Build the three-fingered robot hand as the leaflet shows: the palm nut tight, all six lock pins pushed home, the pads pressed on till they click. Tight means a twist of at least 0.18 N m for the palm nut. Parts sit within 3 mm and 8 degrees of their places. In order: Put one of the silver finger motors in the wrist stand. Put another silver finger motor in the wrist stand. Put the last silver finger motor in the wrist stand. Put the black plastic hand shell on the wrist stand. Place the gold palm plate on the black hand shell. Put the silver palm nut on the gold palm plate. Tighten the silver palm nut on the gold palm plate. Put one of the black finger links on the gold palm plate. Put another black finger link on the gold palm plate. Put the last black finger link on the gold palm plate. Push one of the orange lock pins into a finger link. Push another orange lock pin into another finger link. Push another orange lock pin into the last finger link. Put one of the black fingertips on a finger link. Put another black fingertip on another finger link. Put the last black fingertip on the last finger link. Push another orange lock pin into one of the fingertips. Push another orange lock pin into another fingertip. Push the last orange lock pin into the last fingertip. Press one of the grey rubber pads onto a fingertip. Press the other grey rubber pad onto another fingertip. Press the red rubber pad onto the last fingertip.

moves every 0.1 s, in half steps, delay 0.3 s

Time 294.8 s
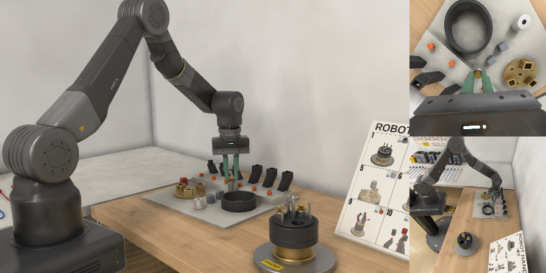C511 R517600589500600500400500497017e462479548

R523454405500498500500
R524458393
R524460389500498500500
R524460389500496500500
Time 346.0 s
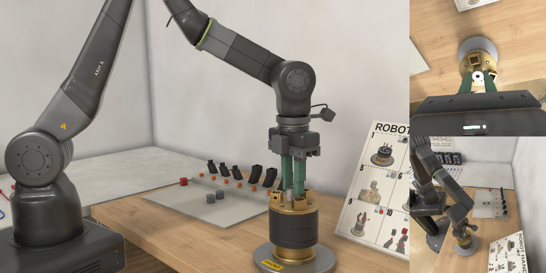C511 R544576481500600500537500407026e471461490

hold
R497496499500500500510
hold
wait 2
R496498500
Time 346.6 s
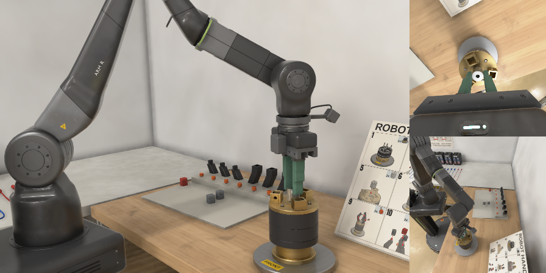C511 R544576481500600500532500405026e471461491

hold
hold
R498500501
R498500501500476500500
R497500499500432500500
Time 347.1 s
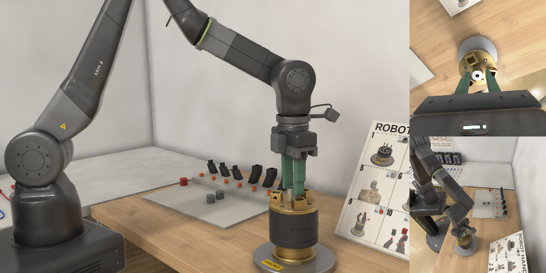C511 R544576481500600500532500405036e471461490

R497498499500400500500
R496498500500390500500
R496498502500390500500
R498498501502390499500
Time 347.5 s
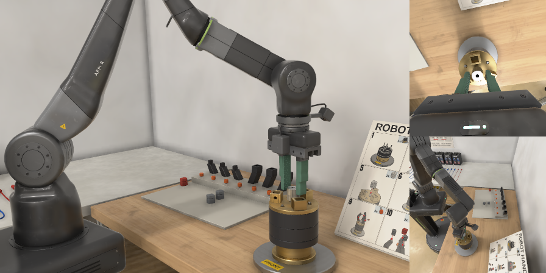C511 R544576481499600500570500428036e471461490

R498498501502390499500
R497500499500390500500
R497498499500390500500
R497498499500390500500
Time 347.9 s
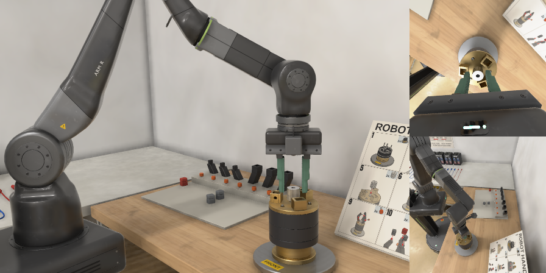C511 R544576481500600500600500503036e471461490

R497498499500390500500
R498498501500390500500
R498498501502390499500
R496500502502390499500
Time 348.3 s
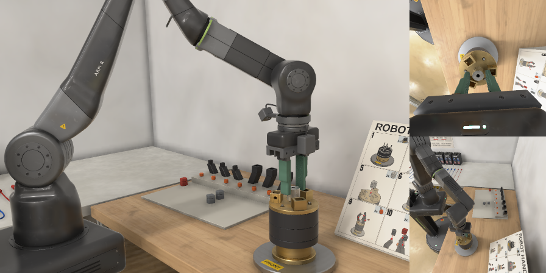C511 R544576481500600500572500569036e471461490

R496498500500392500500
R497498499499392498500
R498498501499390498500
R497498499500390500500
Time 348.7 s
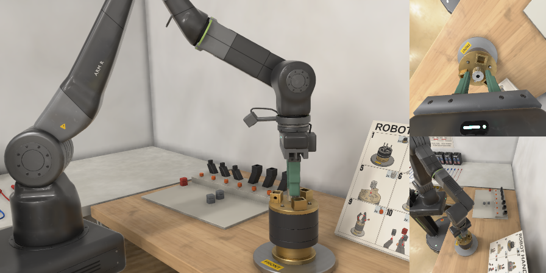C511 R543576481500600500488500599036e471461490

R497498499500390500500
R497498499500390500500
R498498501500390500500
R498498501500390500500
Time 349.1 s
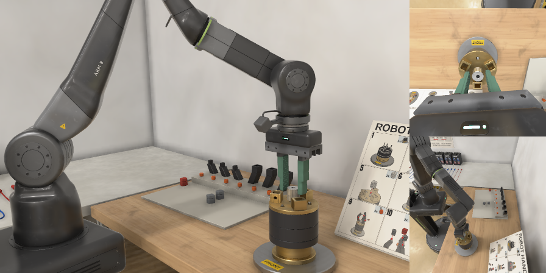C511 R544576481500600500418500558036e471461490

R498500501500390500500
R496498500499390498500
R496498500499390498500
R498498501500390500500
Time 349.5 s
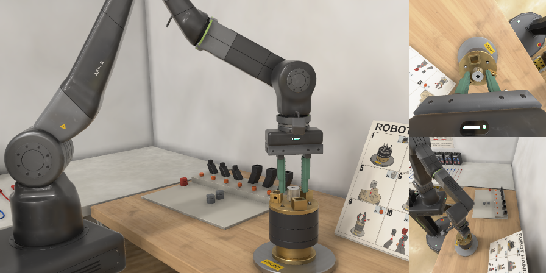C511 R544576481499600500402499478036e471461491

R498498501500390500500
R497498499502390499500
R497498499500416500500
R497498499500460500500
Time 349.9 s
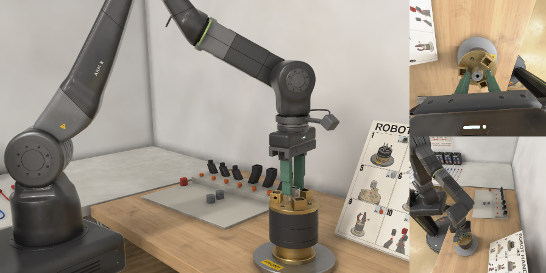C511 R544576481500600500451500413036e471461491

hold
hold
hold
R498498501500500500464
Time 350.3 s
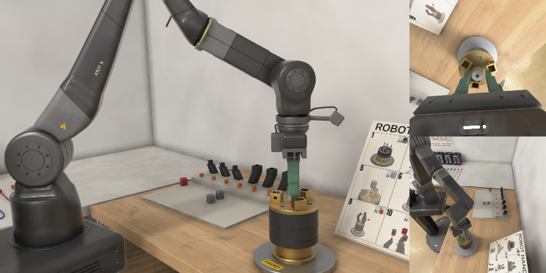C511 R543576481500600500487500401036e471461491

hold
hold
hold
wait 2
R497500499500526500500
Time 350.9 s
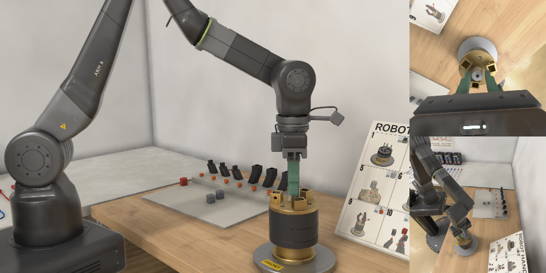C511 R544576481500600500487500401025e471461491

R497500499500570500500
R497500499500598500500
R497500499500608500500
R497500499500610500500
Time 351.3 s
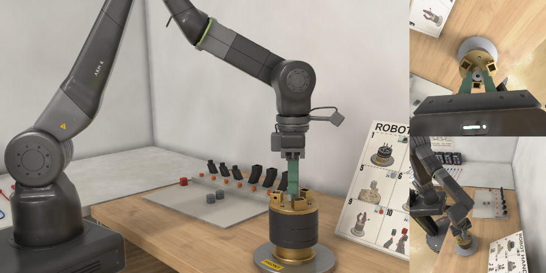C511 R544576481500600500463500407025e471461491

R497498499500610500500
R497498499498610501500
R497498499498610501500
R497498499500610500500
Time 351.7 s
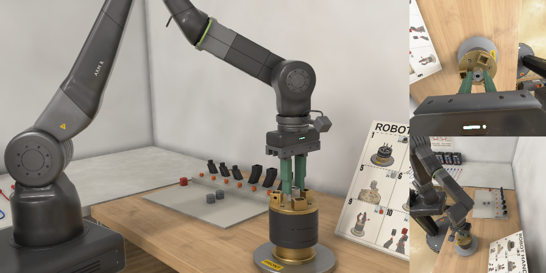C511 R544576481500600501407500463025e471461490

R497498499500610500500
R497498499498610501500
R497498499498610501500
R497498499500610500500
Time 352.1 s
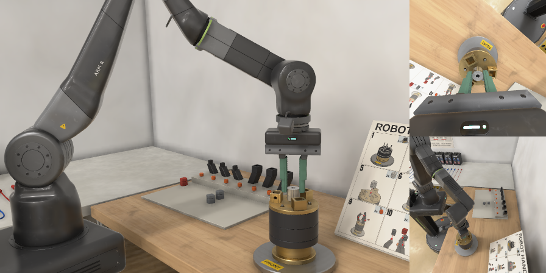C511 R544576481500600501410500544025e471461490

R497498499500610500500
R497498499500610500500
R497498499500610500500
R497498499499610498500
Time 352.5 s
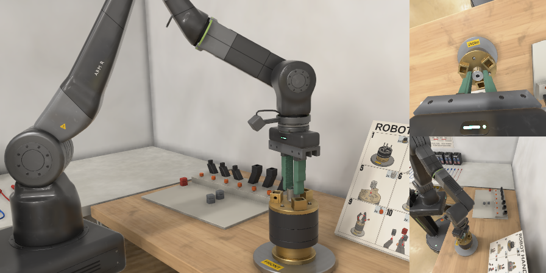C511 R544576481500600500472500596025e471461491

R497498499497610499500
R497498499500610500500
R497498499500610500500
R497498499500610500500
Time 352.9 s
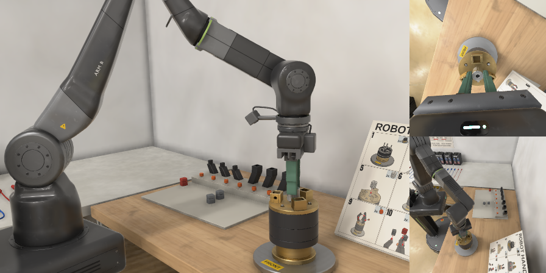C511 R544576481500600500543500590025e471461490

R497498499500610500500
R497498499500610500500
R497498499500610500500
R497498499500610500500
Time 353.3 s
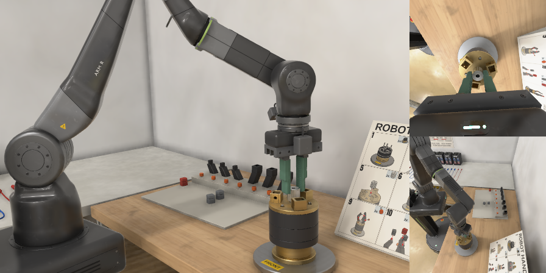C511 R544576481500600500596500529025e471461491

R497498499500610500500
R497498499500610500500
R497498499498610501500
R497498499498584501500
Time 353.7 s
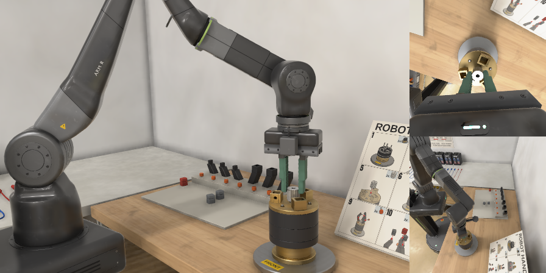C511 R544576481500600501580500440025e471461490

R497498499500540500500
hold
hold
R497498499499500498512
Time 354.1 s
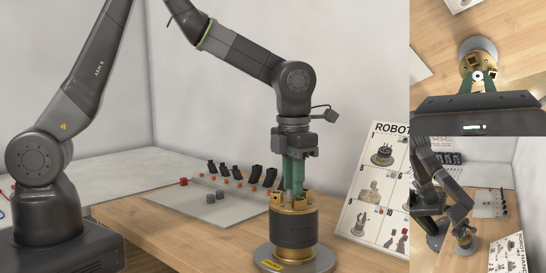C511 R544576481499600500533501406024e471461490

hold
hold
hold
hold
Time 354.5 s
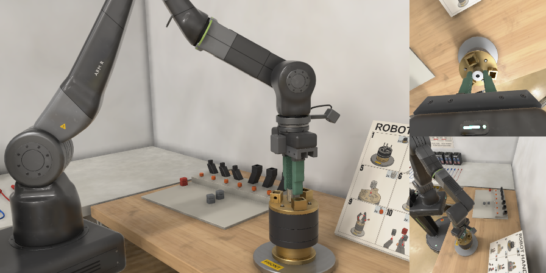C511 R544576481500600500532500405024e471461490

hold
R496498500500492500500
R497498499500452500500
R498498501500412500500
R498498501500394500500
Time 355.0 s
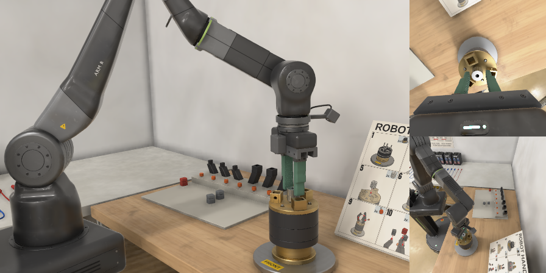C511 R544576481500600500533500406036e471461490

R498500501500390500500
R497500499500390500500
R496498500500390500500
R496498500500390500500
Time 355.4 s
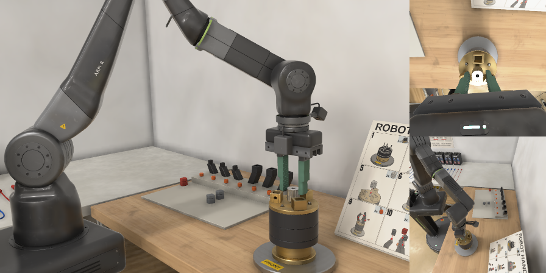C511 R544576481500600500577500436036e471461491

R498498501500390500500
R498498501500390500500
R498498501500390500500
R497498499502392499500
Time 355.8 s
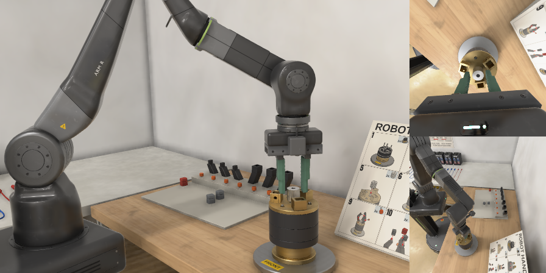C511 R543577481500600500597500524036e471461491

R497498499500392500500
R497498499500390500500
R496498502500390500500
R498498501500390500500
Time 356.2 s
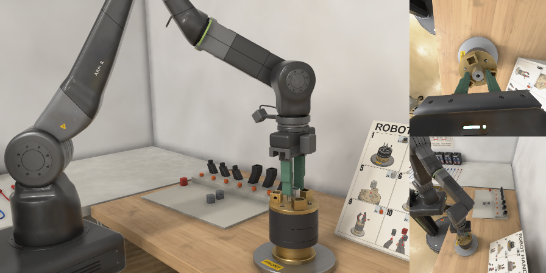C511 R544576481500600500557500582036e471461491

R497498499500390500500
R497500499500390500500
R497500499500390500500
R498498501500390500500
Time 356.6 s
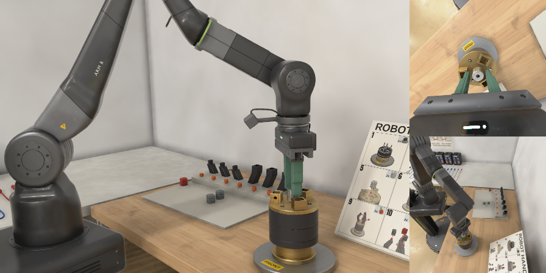C511 R544576481500600500467500594036e471461490

R498498501500390500500
R496498502500390500500
R496498500500390500500
R497498499502390499500
